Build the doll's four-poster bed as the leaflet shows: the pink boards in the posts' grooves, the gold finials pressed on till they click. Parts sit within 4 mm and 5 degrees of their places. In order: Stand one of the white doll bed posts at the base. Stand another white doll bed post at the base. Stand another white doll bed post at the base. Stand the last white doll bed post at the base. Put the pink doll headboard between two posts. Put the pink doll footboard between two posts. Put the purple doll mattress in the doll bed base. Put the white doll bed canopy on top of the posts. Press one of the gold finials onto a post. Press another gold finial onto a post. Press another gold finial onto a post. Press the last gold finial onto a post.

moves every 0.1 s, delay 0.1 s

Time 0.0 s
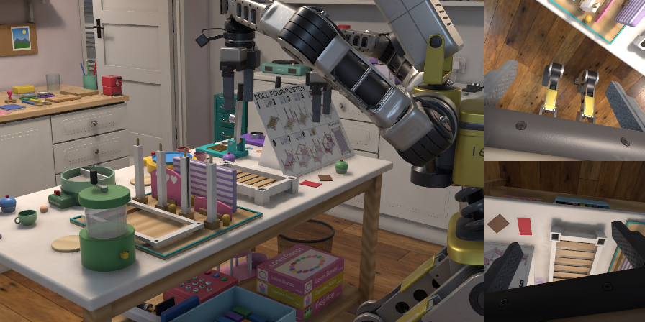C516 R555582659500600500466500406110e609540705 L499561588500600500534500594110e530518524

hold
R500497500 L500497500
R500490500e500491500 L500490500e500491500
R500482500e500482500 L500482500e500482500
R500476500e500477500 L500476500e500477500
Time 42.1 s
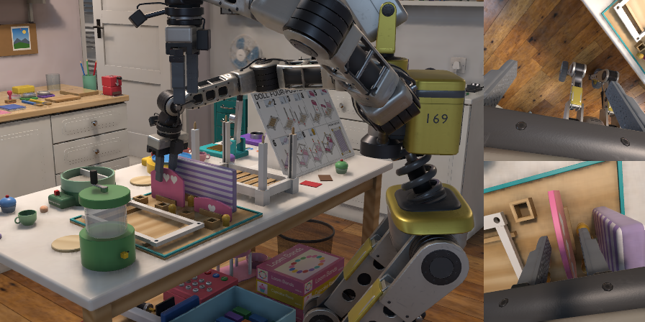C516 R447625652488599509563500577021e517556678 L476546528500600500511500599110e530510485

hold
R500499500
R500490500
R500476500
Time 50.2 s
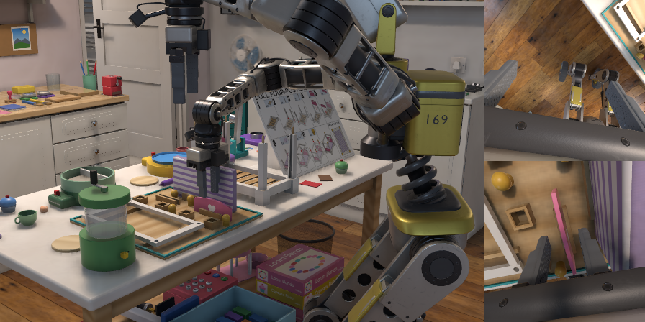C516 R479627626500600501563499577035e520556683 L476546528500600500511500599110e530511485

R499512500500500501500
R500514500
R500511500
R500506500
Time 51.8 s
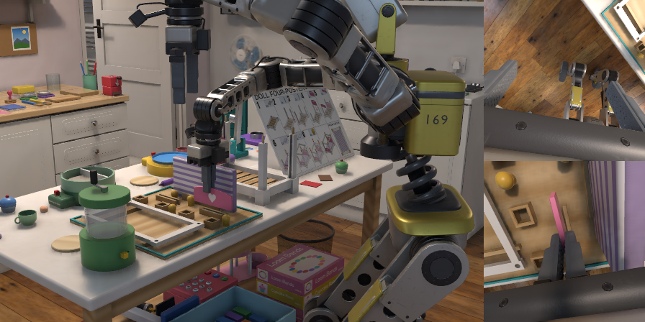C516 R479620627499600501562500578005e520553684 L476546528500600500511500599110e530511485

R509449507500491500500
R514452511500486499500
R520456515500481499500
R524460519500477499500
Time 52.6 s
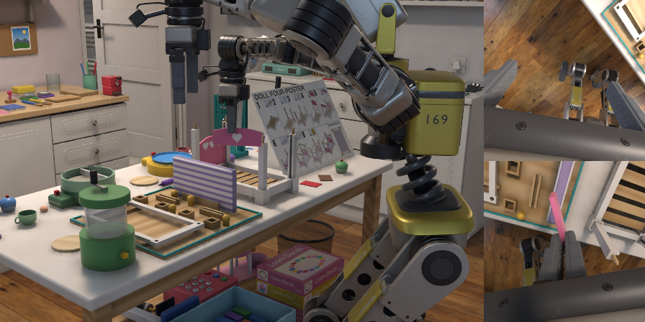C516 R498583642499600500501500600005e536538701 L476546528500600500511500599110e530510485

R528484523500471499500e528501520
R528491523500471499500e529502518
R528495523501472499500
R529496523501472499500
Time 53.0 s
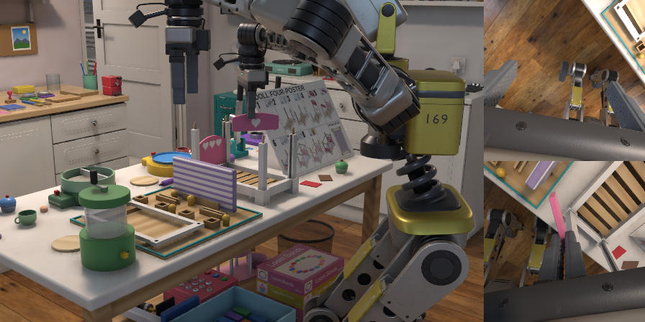C516 R510579652499600500459499591005e549539709 L476546528500600500511500599110e530510485

R529497523500472499500
R527499521500473499500
R524502519500476499500
R519507515500481500500
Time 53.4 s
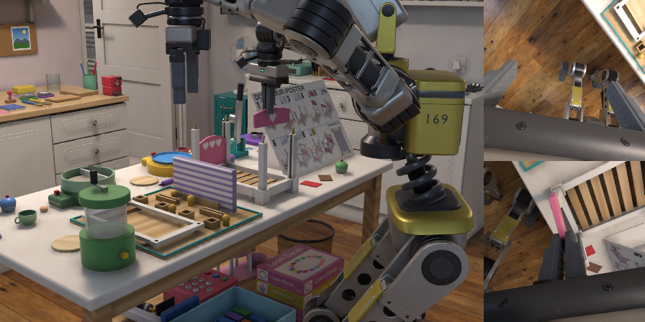C516 R522580661500600500429500570005e563542715 L476546528500600500511500599110e530510485

R512513510500488500500
R506513505500494500500
hold
hold
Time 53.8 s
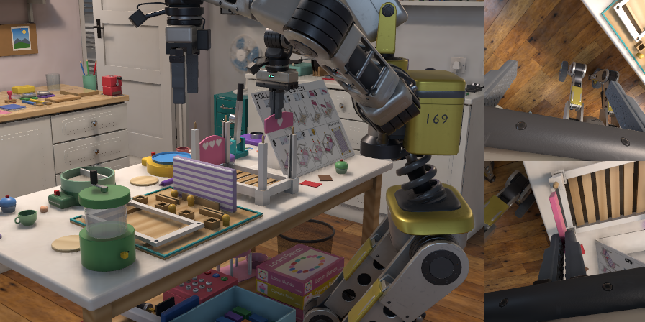C516 R524584663500600500423500564005e570545717 L476546528500600500511500599110e530510485

hold
R500504500501502501500
R500509501501503502500
R500511501
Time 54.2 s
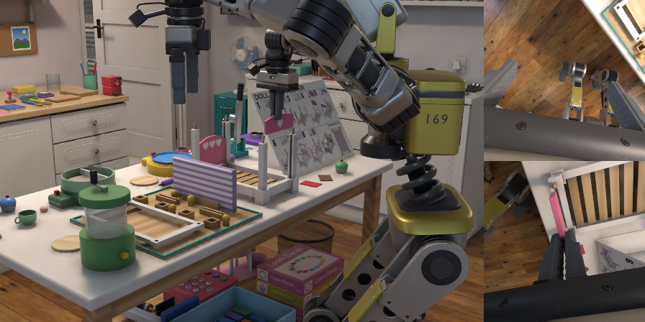C516 R524585663498600501424498566005e570545717 L476546528500600500511500599110e530510485

R500511500
R499510500
R500508500
R500507500
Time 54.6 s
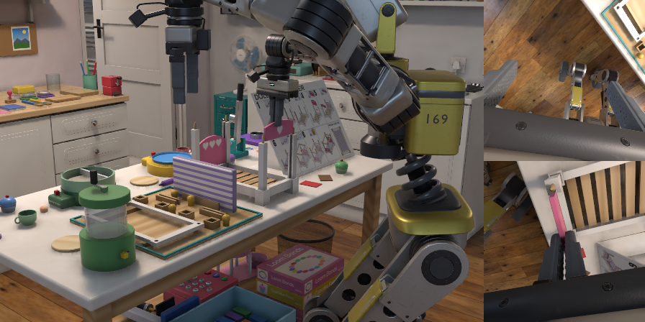C516 R524590663498600501425498566005e571546717 L476546528500600500511500599110e530510485

R500508500
R500512500
R500518500
R500526500
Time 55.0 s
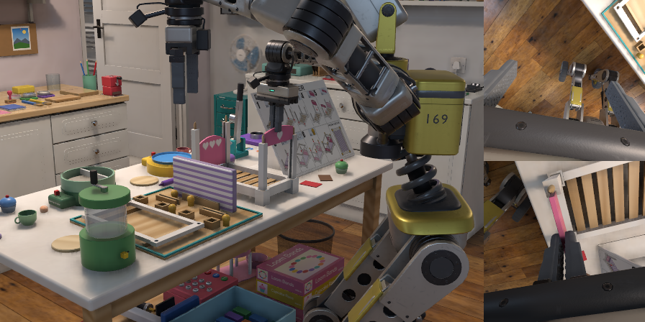C516 R524597663498600501425498566005e572548717 L476546528500600500511500599110e530510485

R500535500
R500545500
R500549500
R500540500
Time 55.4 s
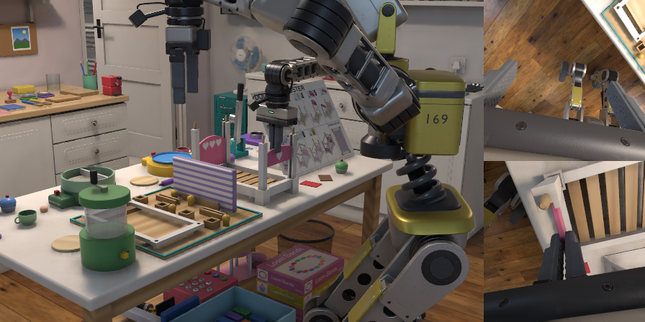C516 R524613663498600501425498566005e572552717 L476546528500600500511500599110e530510485

R500527500
R500517500
R500512500
R500507500
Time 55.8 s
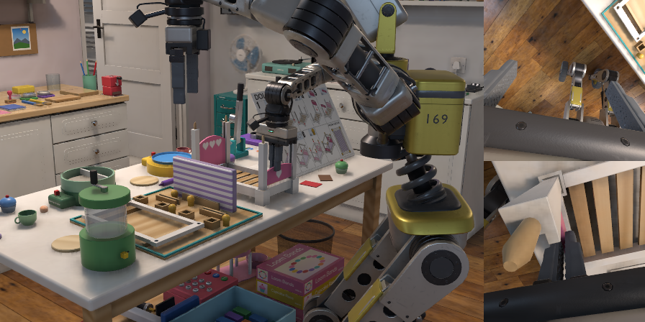C516 R524623663498600501425498566005e571554717 L476546528500600500511500599110e530510485

R500504500
hold
hold
hold
R500500500
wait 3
R500500500500500500540
R500500500500500500540
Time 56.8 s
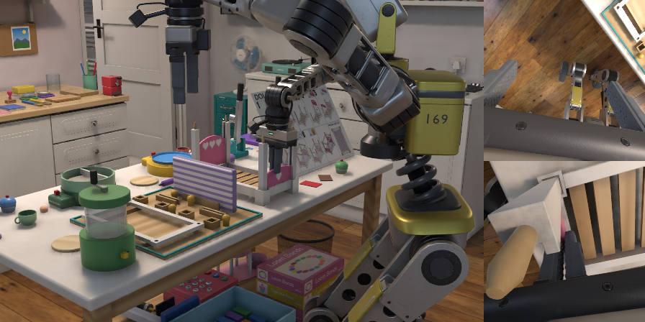C516 R524623663498600501425498566016e571554717 L476546528500600500511500599110e530510485

R500500500500500500534
hold
hold
hold
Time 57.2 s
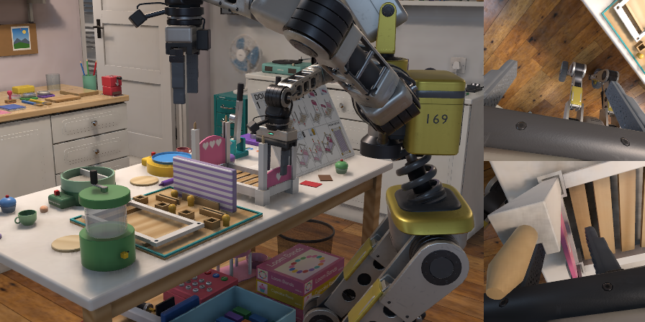C516 R524623663498600501425498566050e571554717 L476546528500600500511500599110e530510485

R499496501
R497485502500501500500
R491476506500506500500
R479475514500514500500
R468479522500522500500
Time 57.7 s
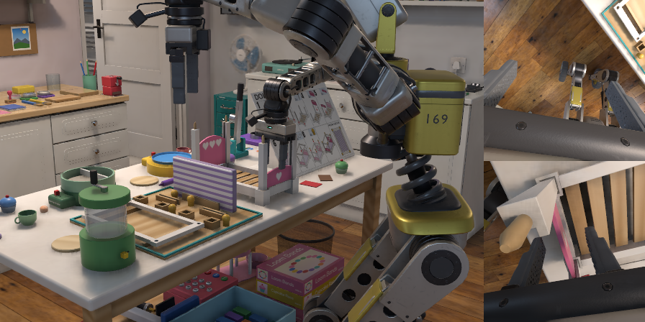C516 R519615666498600501432498573050e571553717 L476546528500600500511500599110e530510485

R461487526500526499500
R459494527500528499500
R458497528500528500500
R459498524500528501500
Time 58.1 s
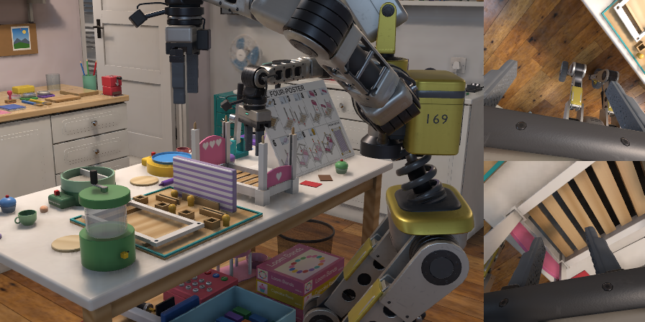C516 R504611676499600501461499592050e563553715 L476546528500600500511500599110e530510485

R462498513500528500500e473497492
R467498497500528500500e469497489
R472498478501528501500e467502486
R476499463500529500500e465504483
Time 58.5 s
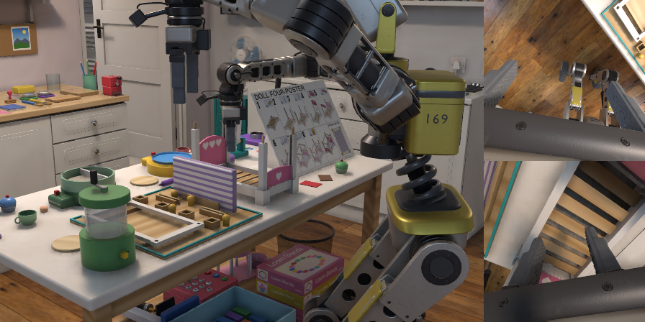C516 R489610679500600501503499600050e551553711 L476546528500600500511500599110e530511485

R477498455500529500500e464502480
R478498454500528501500e465500478
R480499456500527501500
R482499462500524500500
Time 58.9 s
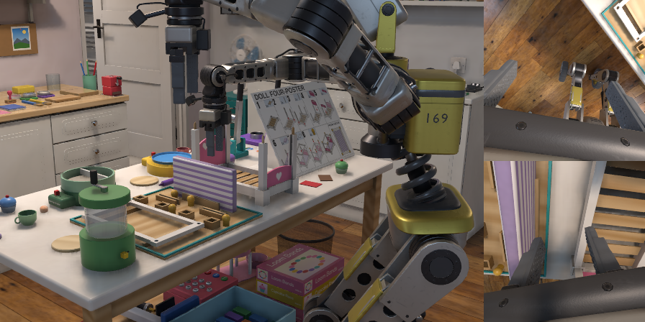C516 R478609658500600501548499588050e535553701 L476546528500600500511500599110e530511485

R487499472500518500500
R492500482499511500500
R496500492499505501500
hold
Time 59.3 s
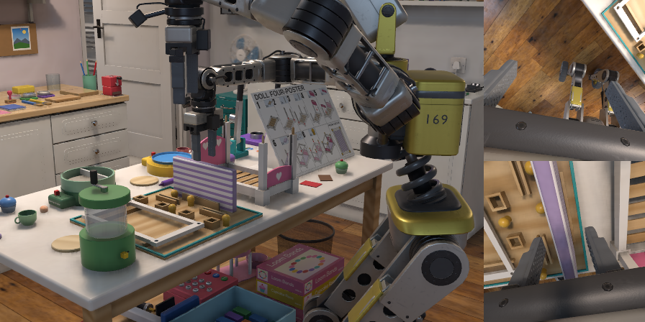C516 R474609649501600500563500577050e529554695 L476546528500600500511500599110e530511485

R500500500500500500500
hold
hold
R500508500
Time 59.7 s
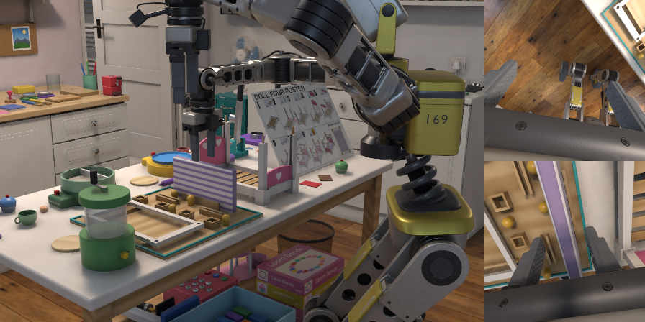C516 R474609649500600500564500577050e529554695 L476546528500600500511500599110e530511485

R500516500
R500518499501500500500
R500514499
R500508500
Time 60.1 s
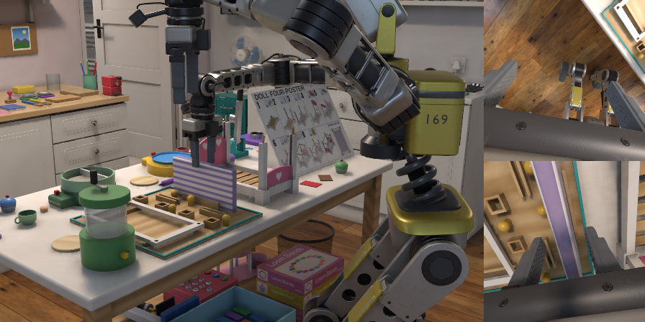C516 R474616649500600501564499577050e529556695 L476546528500600500511500599110e530511485

R500503500
hold
hold
R500500500500500500460
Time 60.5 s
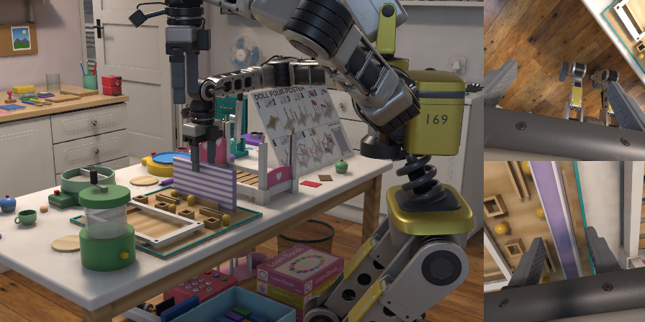C516 R474616649500600501564499577050e529557695 L476546528500600500511500599110e530511485

R500499500500500500460
R500499500500500500470
hold
R500498500
R500486500
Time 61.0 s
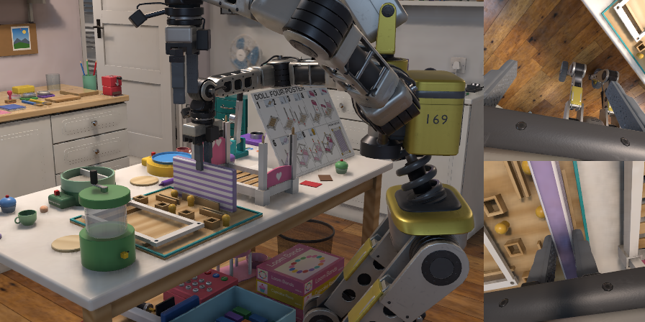C516 R474616649500600501564499577021e529557695 L476546528500600500511500599110e530511485

R500473501500500499500
R501466503503500498500
R503467507506500495500
R505475514512500490500
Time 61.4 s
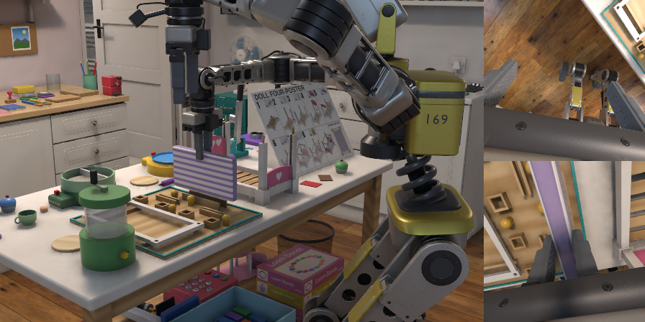C516 R474605650502600504563496577021e528551694 L476546528500600500511500599110e530511485

R509487521517500485500e486481483
R515499527521500482500e487477482
R521508533522501481500e490478484
R526518536522500482500e492486487
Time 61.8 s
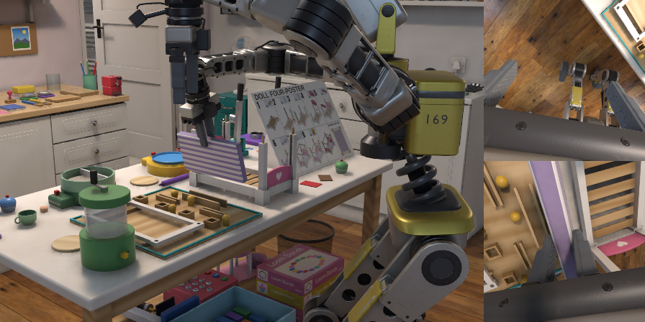C516 R481602661528590533558457570021e522542687 L476546528500600500511500599110e530511485

R530524537522500482500e492492487
R531526536521500483500e492499488
R528524533519500484500e493508490
R521519526514500488500e495515495
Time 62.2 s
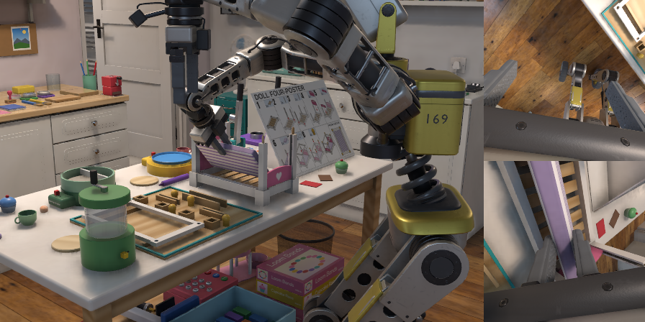C516 R492611675546570555545428553021e519542682 L476546528500600500511500599110e530510485

R514513517510500492500e497513497
R507506508505500496500
R502502502
hold
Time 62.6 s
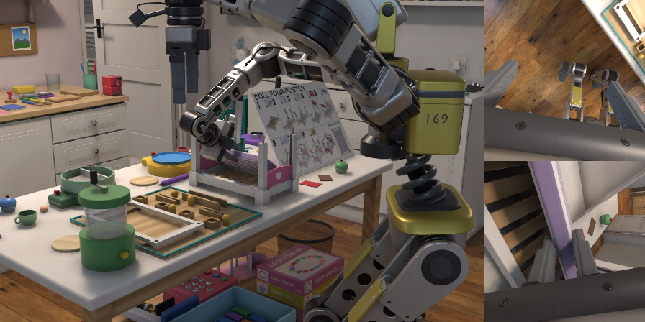C516 R497616682552557563537418544021e518545681 L476546528500600500511500599110e530510485

hold
R501503500
R501506500
R501507500
R500506500
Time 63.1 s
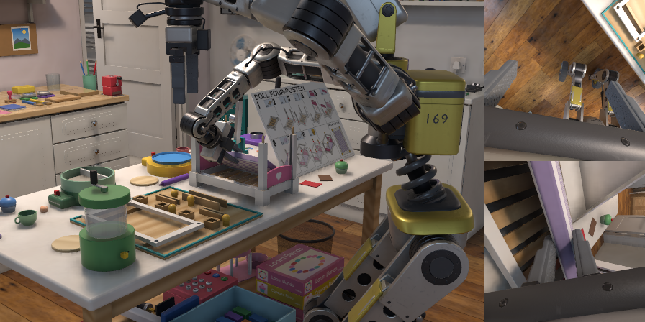C516 R497618682552557563537418544021e518547681 L476546528500600500511500599110e530510485

R500504500
hold
hold
hold
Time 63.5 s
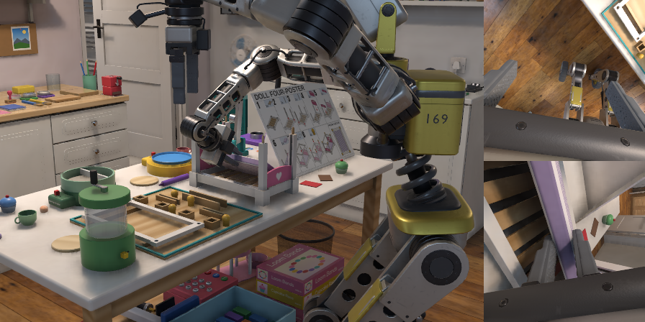C516 R497619682552557563537418544021e518547681 L476546528500600500511500599110e530510485

R500500500499500500517
hold
hold
hold
R500503500
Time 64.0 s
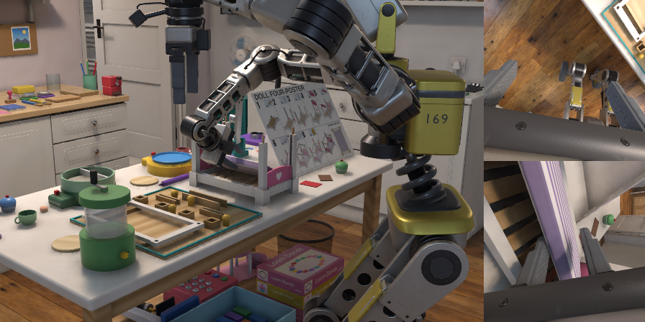C516 R497619682552558563537418544038e518547681 L476546528500600500511500599110e530510485

R499509499
R499514499
R499515499
R499514499
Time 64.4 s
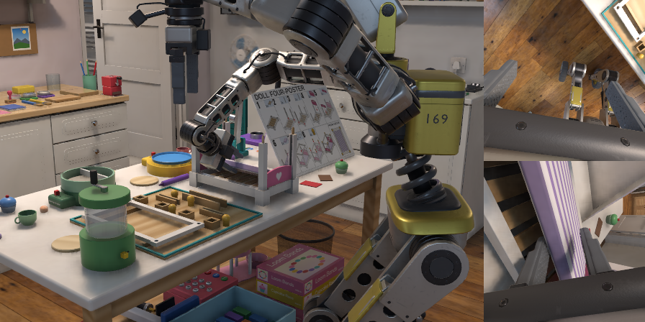C516 R497624681552558563537418544038e517550679 L476546528500600500511500599110e530510485

R498511497
R496506495
R494498493
R493493491
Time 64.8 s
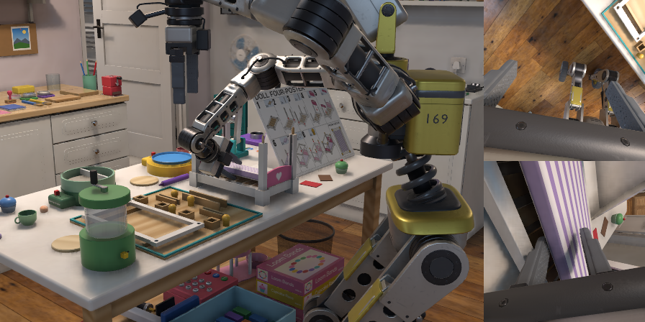C516 R495626679552558563537418544038e516553677 L476546528500600500511500599110e530510485

R493491491
R496495494
R500502500
R502505503
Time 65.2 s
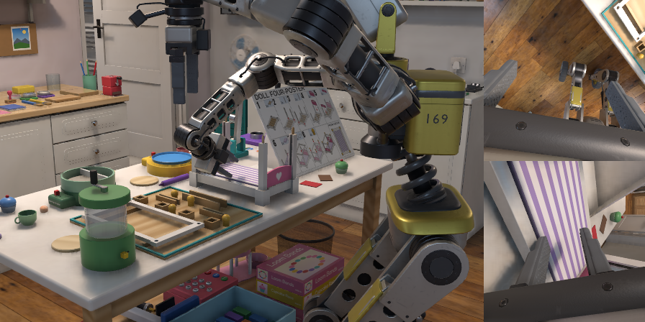C516 R494625677552558563537418544038e515552675 L476546528500600500511500599110e530510485

hold
R500495501
R499483500500500501500
R495478493497500503500
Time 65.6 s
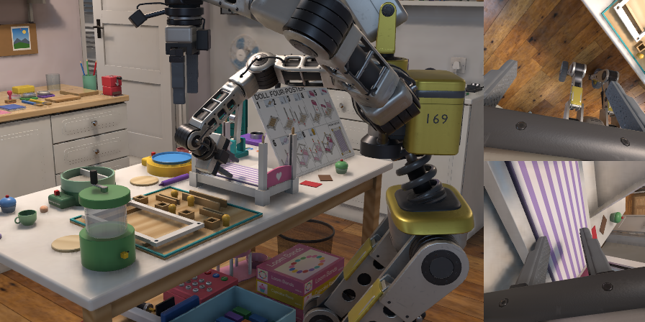C516 R494622677552558563537419544038e516550676 L476546528500600500511500599110e530510485

R488483483494500505500
R480494474491500507500
R474505467488500510500
R471511463486500511500
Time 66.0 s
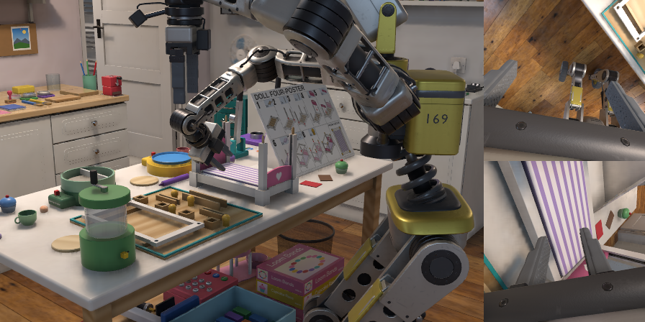C516 R486619667545571554545429554038e515547674 L476546528500600500511500599110e530510485

R471512461486500512500
R470512461486500512500
R470511461486500512500
R470511461486500512500
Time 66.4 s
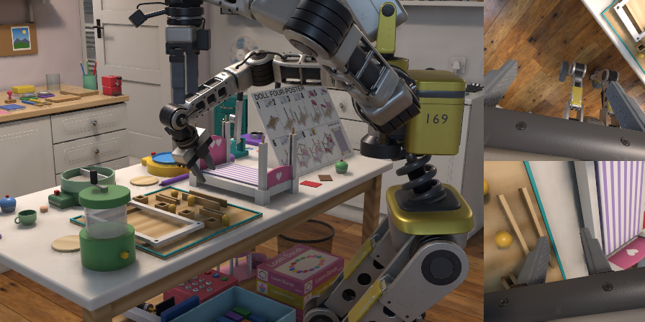C516 R472624648530589535557454568038e512550667 L476546528500600500511500599110e530510485

R470511461486500512500
R470511461486500512500
R470511461486499512500
R470509462486499512500
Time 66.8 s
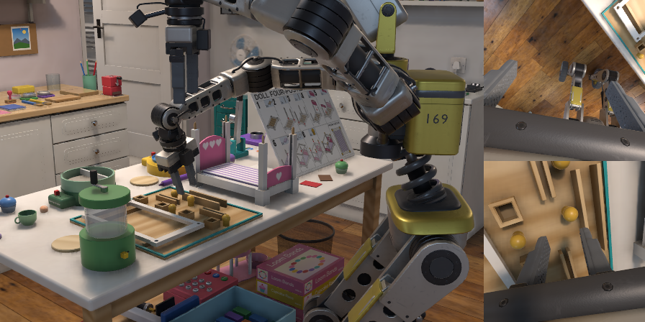C516 R459629631514598516562479576038e510554660 L476546528500600500511500599110e530510485

R471509464487500512500
R476507469489500510500
R483506477492500507500
R489503486495500505500
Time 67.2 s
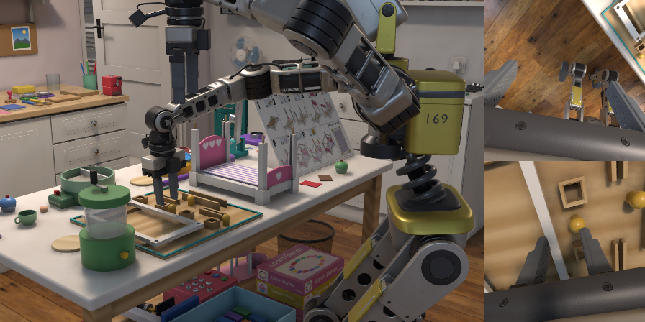C516 R450631619502600502564498577038e509558654 L476546528500600500511500599110e530510485

R495502495
hold
hold
hold
R500509500500500500490
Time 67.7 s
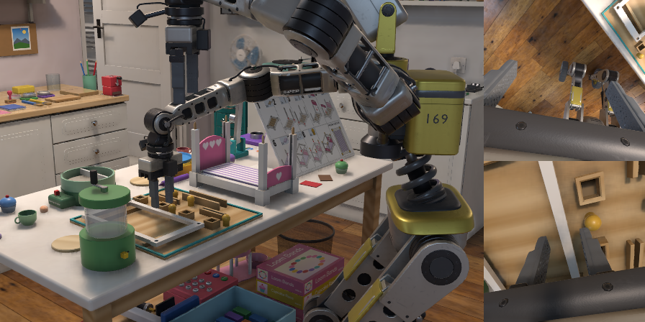C516 R449632619500600501564500577038e509558654 L476546528500600500511500599110e530510485

R500518500
R500521500
R500517500
R500509500
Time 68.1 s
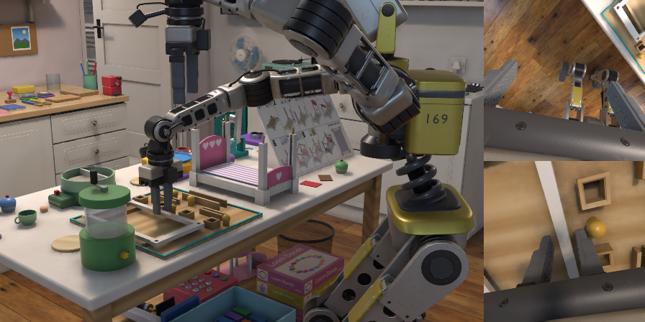C516 R449639619500600500564499577028e510563651 L476546528500600500511500599110e530510485

hold
hold
R500500500500500501472
hold
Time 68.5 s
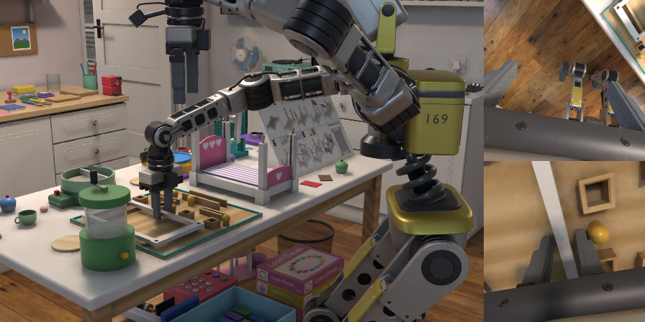C516 R449640618500600500564500577020e510563651 L476546528500600500511500599110e530510485

hold
hold
R500498500
R500486499
R500471500
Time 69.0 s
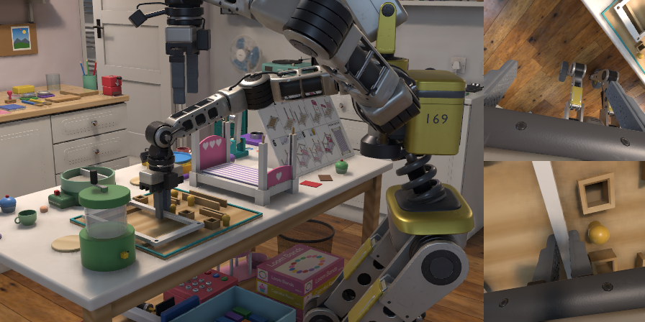C516 R449639619500600501564500577013e510562652 L476546528500600500511500599110e530510485

R500457500
R500448500
R500444500
R500445500
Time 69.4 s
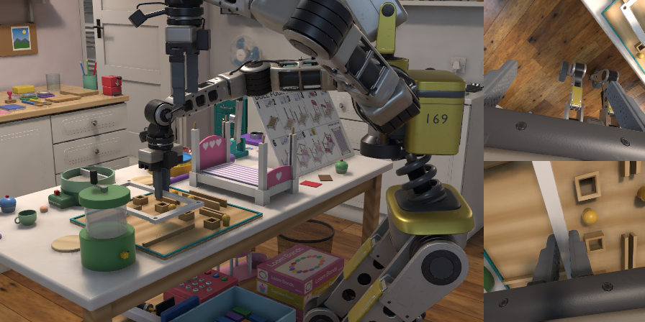C516 R449617618499600501564500577013e509550657 L476546528500600500511500599110e530510485

R500445500
R501446501e503470501
R506454507e505473509
R512465516e509479521
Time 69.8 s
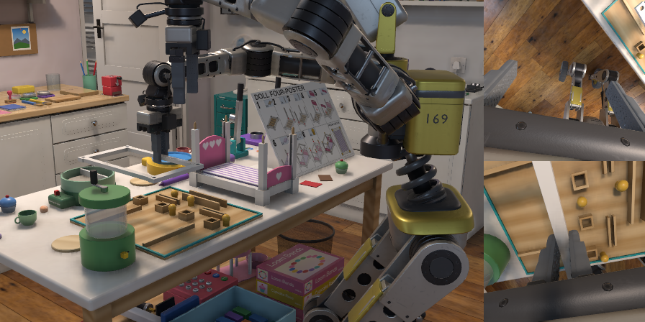C516 R450597619499600501564500577013e511538659 L476546528500600500511500599110e530510485

R522480528e514486538
R530492538e521491550
R534498543
R534500544
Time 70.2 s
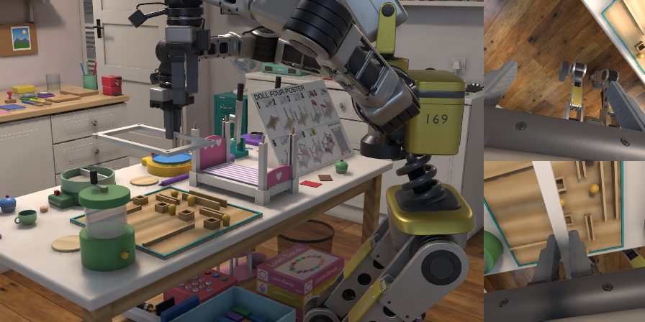C516 R460589632499600501564500577013e519533679 L476546528500600500511500599110e530510485

R534500544
R534500544
R535500544
R535500544
